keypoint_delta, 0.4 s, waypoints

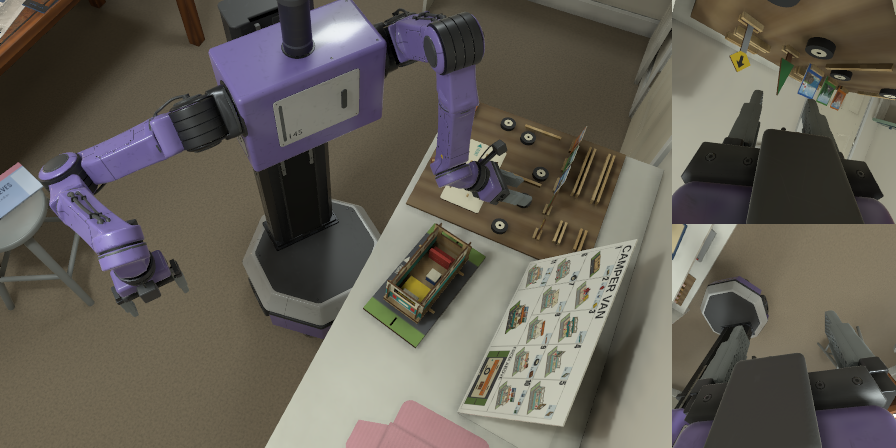R -377 1068 447, 0 100 0, -89 0 -47, 94. L 407 1191 758, 86 50 4, -13 16 98, 50. Base. Camera 1298, -2 87 49, 100 3 0

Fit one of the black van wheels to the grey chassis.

R500500500501500500501499500 L515539531516471500502492498 B500500500
